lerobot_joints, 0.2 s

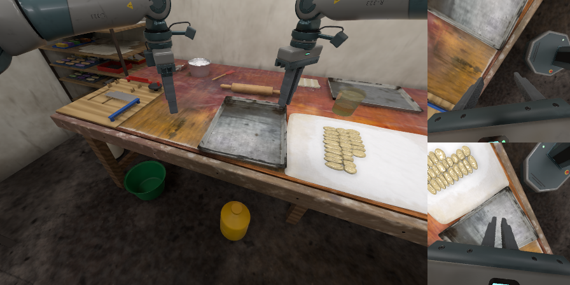R joints 127 32 -122 84 -58 84 12, 655 -243 236, 0 0 -100, -50 87 1, 14. L joints 115 27 -99 85 -69 94 -13, 644 138 239, 1 0 -100, -94 -33 -1, 84. Torso joints 605. Base. Head 0 42. Camera 138 -3 516, 74 0 -67, 0 -100 0
{"right_j1.pos": 127.0, "right_j2.pos": 32.2, "right_j3.pos": -121.7, "right_j4.pos": 84.3, "right_j5.pos": -58.4, "right_j6.pos": 84.4, "right_j7.pos": 11.8, "right_grip.pos": 11, "left_j1.pos": 114.7, "left_j2.pos": 27.2, "left_j3.pos": -98.7, "left_j4.pos": 85.4, "left_j5.pos": -68.8, "left_j6.pos": 94.2, "left_j7.pos": -13.3, "left_grip.pos": 66, "t1.pos": 604.5, "forward.pos": 0.0, "left.pos": 0.0, "turn_left.pos": 0.0, "pan.pos": 0.0, "tilt.pos": 42.0}

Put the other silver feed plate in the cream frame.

{"right_j1.pos": 126.9, "right_j2.pos": 32.1, "right_j3.pos": -121.8, "right_j4.pos": 84.1, "right_j5.pos": -58.3, "right_j6.pos": 84.4, "right_j7.pos": 11.8, "right_grip.pos": 11, "left_j1.pos": 114.6, "left_j2.pos": 27.2, "left_j3.pos": -98.7, "left_j4.pos": 85.2, "left_j5.pos": -68.8, "left_j6.pos": 94.2, "left_j7.pos": -13.4, "left_grip.pos": 66, "t1.pos": 604.6, "forward.pos": 23.0, "left.pos": 8.8, "turn_left.pos": 1.9, "pan.pos": -0.2, "tilt.pos": 41.9}
